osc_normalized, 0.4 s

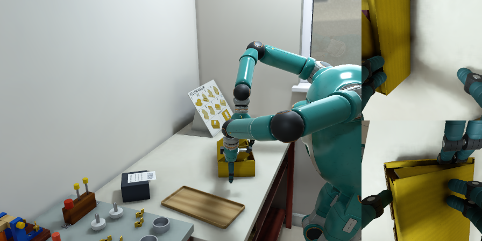R 416 38 136, 5 15 -99, 99 9 6, 67, tips 0 -44 140, 12 40 141, -12 39 141. L 457 137 68, 6 -40 -91, -8 91 -40, 94, tips 0 56 145, 12 -56 147, -12 -55 147. Base. Camera 394 1382 693, 20 -93 -30, -98 -18 -7

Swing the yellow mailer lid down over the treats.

[-0.043, -0.004, -0.083, 0.019, -0.208, -0.027, 0.22, 0.000, 0.015, -0.006, 0.000, 0.000, 0.000, 0.000, 0.000, 0.000, 0.000, 0.000, 0.000, 0.000, 0.000, 0.000, -0.23, 0.000, 0.000, 0.000, 0.000, 0.009, -0.006, 0.000, 0.006, -0.004, 0.000, 0.000, 0.000]
